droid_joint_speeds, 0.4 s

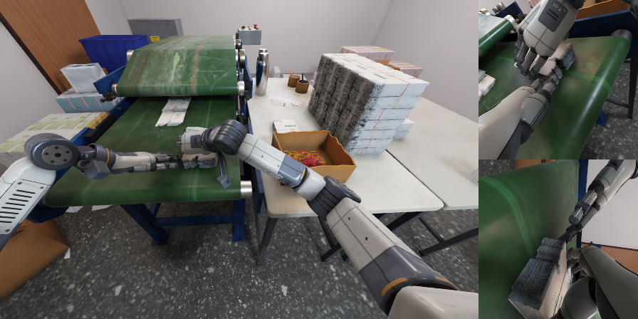R joints 63 10 -59 94 -142 62 144, 542 105 33, 76 -1 -65, 1 100 0, 96, tips 14 -12 122, 21 108 122, 4 102 125, -13 100 121, -28 99 105. L joints 30 62 -13 113 84 -79 0, 418 223 -1, -8 -14 -99, -83 56 -1, 30, tips 56 -104 74, 26 -143 97, 5 -154 102, -18 -145 97, -40 -123 85. Torso joints 380. Camera 122 -4 376, 72 -3 -69, -5 -100 0

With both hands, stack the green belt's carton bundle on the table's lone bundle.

[0.00, 0.00, 0.00, 0.00, 0.00, 0.00, 0.00, 0.11, 0.003, 0.061, 0.002, 0.000, -0.035, 0.010, 0.000, -0.028, -0.001, 0.000, -0.013, 0.000, -0.001, -0.008, 0.005, 0.00, -0.01, -0.01, 0.01, -0.02, 0.00, 0.01, 0.68, 0.000, 0.000, 0.000, 0.000, 0.000, 0.000, 0.000, 0.000, 0.000, 0.000, 0.000, 0.000, 0.000, 0.000, 0.000, 0.000]
